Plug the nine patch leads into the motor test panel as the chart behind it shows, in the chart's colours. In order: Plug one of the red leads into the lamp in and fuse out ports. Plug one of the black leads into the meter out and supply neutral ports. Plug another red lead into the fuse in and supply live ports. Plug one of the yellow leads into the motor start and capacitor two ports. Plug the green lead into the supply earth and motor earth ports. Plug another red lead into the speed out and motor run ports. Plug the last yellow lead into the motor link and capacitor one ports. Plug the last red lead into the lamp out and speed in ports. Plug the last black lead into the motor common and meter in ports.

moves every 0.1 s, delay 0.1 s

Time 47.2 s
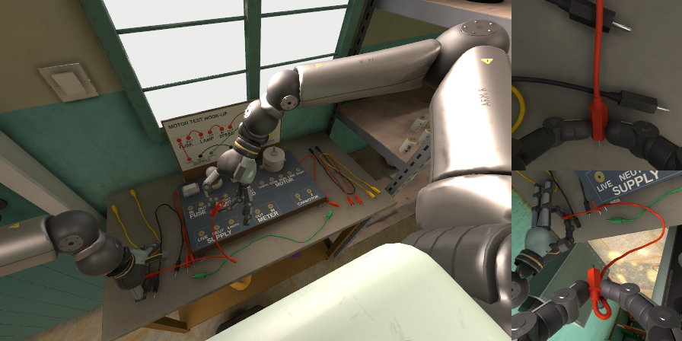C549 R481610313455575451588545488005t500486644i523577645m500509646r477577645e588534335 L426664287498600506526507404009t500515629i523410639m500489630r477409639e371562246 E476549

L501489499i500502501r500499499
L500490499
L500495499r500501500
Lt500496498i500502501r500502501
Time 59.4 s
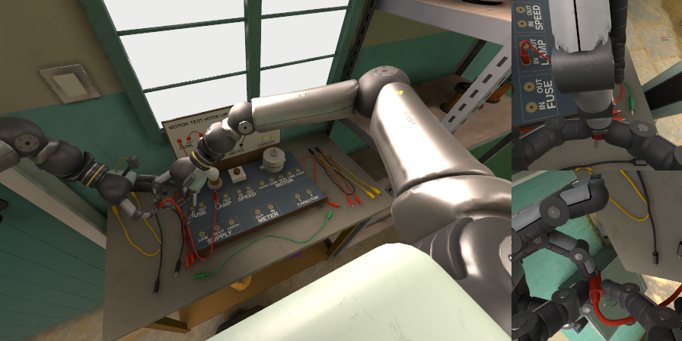C549 R443618320431559459569571486005t500486644i523584643m500509646r477578645e568553342 L440621319570571490510477403005t500513629i523423645m500490631r477422645e374553252 E476549

Lt500501500
Lt500501500m500499500
Lt500501500i500498499m500499500r500498499
Lt500505500i500495498m500494500r500495498
Lt500509500i500488494m500490499r500486492
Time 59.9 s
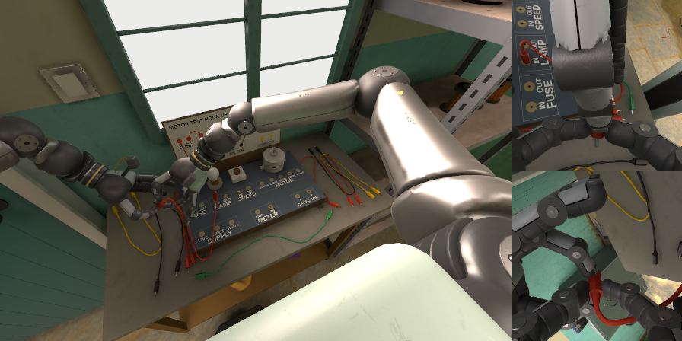C549 R443618320431559459569571486005t500487644i523583643m500509646r477578645e568553342 L440621319570571490510477403009t500515629i523422644m500488631r477421644e374553252 E476549

Lt500506500i500483490m500492499r500484490
Lt500502500m500496500r500484490
Li500490493r500488492
Li500493495m500501500r500493495
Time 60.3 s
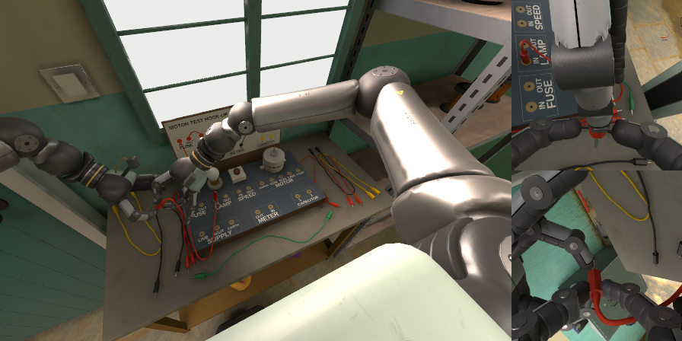C549 R443618320431559459569571486005t500487644i523583643m500509646r477578645e568553342 L440621319570571490510477403023t500521629i523405635m500480631r477401633e374553252 E476549

Li500495496m500501500r500497497
Li500496497r500498498
Li500496497
Lr500496496
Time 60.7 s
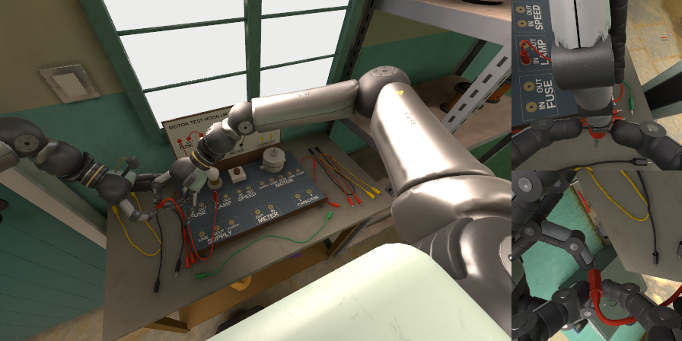C549 R443618320431559459569571486005t500487644i523583643m500509646r477578645e568553342 L440621319570571490510477403022t500521629i523399630m500481631r477400632e374553252 E476549

hold
R504495502 L495499498
R509488506 L485499496
R512478511501500496500 L480499495503503501500
R512470515504499488500 L483499494508508503500
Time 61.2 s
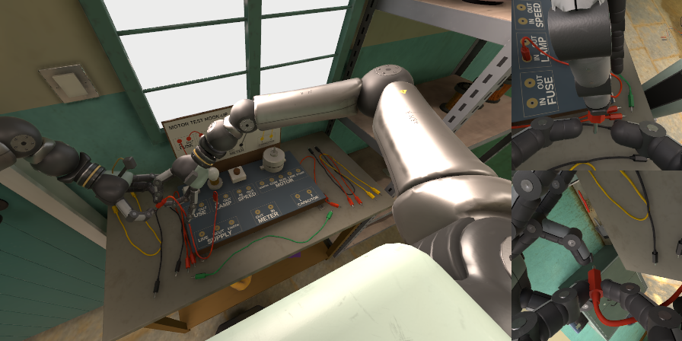C549 R446615322432560459570570486005t500487644i523583643m500509646r477578645e571550342 L436621318570571490509478403022t500521629i523397629m500481631r477400631e373552250 E476549

R511467520505498483500 L488499492512512504500
R513469528506498481500 L490500490513514504500
R514488530506499481500 L496501487513514504500e497489492
R513516528507499481500 L503501485512514505500e497490492
